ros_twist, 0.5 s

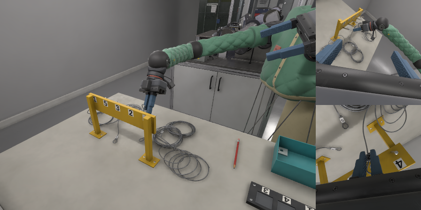R 885 395 148, 23 59 -77, -70 65 29, 10. L 540 491 414, 84 -37 -39, -25 -91 32, 110. Camera 846 990 512, 0 -87 -50, -100 1 -1

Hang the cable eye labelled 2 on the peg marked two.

right_twist: {linear: {x: 0.004, y: 0.009, z: -0.006}, angular: {x: 0.06, y: -0.03, z: 0.00}}
right_gripper: {position: 0.000}
left_twist: {linear: {x: -0.001, y: 0.000, z: 0.000}, angular: {x: 0.00, y: 0.00, z: 0.00}}
left_gripper: {position: 0.110}
